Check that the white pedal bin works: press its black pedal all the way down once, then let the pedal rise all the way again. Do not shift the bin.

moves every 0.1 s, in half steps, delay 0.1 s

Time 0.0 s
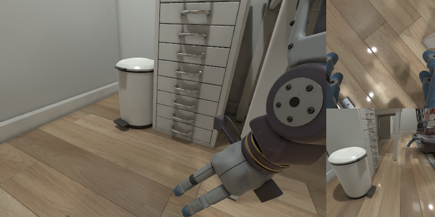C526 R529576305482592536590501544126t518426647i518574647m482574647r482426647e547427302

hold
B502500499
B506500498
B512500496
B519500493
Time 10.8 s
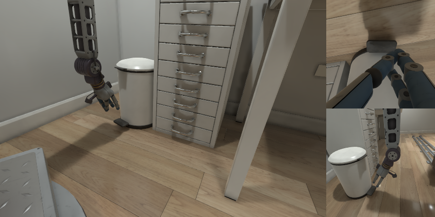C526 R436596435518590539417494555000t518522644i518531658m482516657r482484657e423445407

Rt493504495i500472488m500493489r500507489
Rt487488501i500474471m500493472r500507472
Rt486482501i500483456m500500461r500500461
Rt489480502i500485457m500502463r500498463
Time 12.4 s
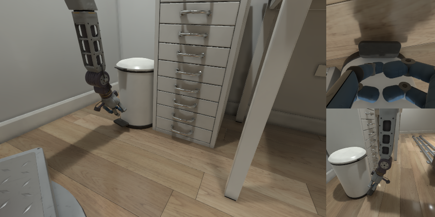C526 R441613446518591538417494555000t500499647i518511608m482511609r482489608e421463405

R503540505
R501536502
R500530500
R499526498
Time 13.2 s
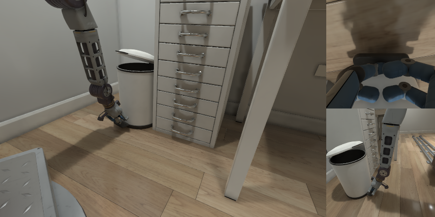C526 R442626448519590539417493555000t500504645i518511608m482511609r482489608e420478401

R495536498t501493504
R494532497
R494530494t501492504
Rt501491505
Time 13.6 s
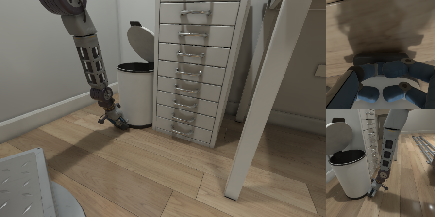C526 R442629448519590540417493555000t500504644i518511608m482511609r482489608e419482399

Rt501490505
Rt501490506
Rt501489506
R493508492t501488506
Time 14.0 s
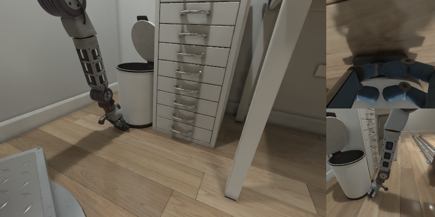C526 R442631448519590540417493555000t500504645i518511608m482511609r482489608e418484399

R494498494t502487506
R497486495t502487506
R501476497
R502468499t501495502
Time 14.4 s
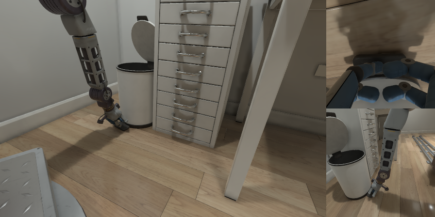C526 R441629448518590539417493555001t501495649i518511608m482511609r482489608e419481400

R500462500t500497501
R497452495t500499500
R494438489t499501500
R488428477t499509496
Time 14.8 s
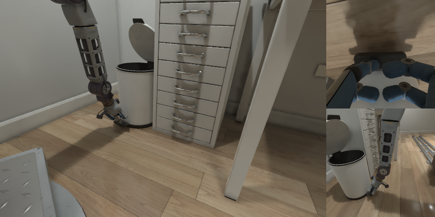C526 R441621447518590539417494555006t501490652i518511608m482511609r482489608e420472403

R481422465t499510496
R475424454
R474428453
R476444456t500501499
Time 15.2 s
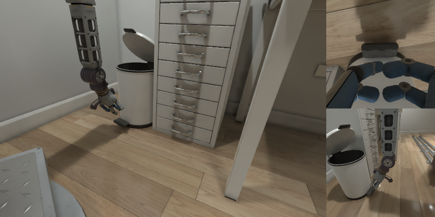C526 R437605440518590539416493555000t500499648i518511608m482511609r482489608e421454407

R482458467
R489476479
hold
hold
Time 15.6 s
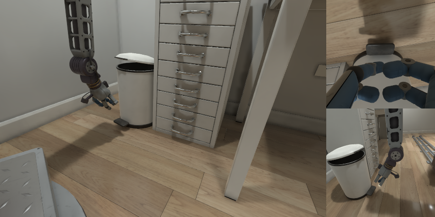C526 R433595433518590539417493555000t500500647i518511608m482511609r482489608e421444408

hold
hold
Rt501494502i500502506m500502506r500498506
Rt505474507i500513525m500514525r500487525
Rt510451506i500539538m500539538r500461538
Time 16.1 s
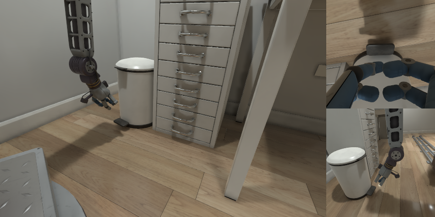C526 R433595433518590539417494555000t501497648i518512611m482511612r482488611e421444408

Rt515439499i500556531m500556531r500444531
Rt513451494i500551515m500550515r500449515
Rt508470492m500530501
Rt504488496m500512499
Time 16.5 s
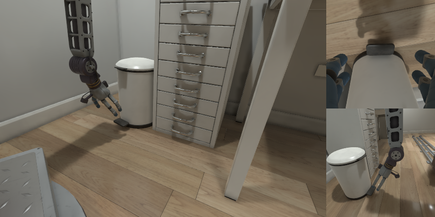C526 R433595433518590539417494555118t516434649i518568648m482567648r482433648e421444408

Rm500504499
Rr500499500
hold
hold
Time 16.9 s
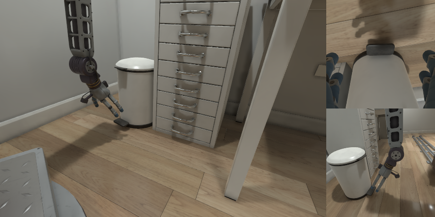C526 R433595433518590539417494555126t518426647i518574647m482574647r482426647e421444408

hold
hold
hold
hold
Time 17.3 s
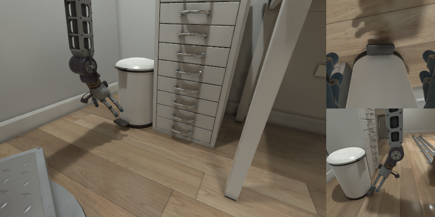C526 R433595433518590539417494555126t518426647i518574647m482574647r482426647e421444408

done
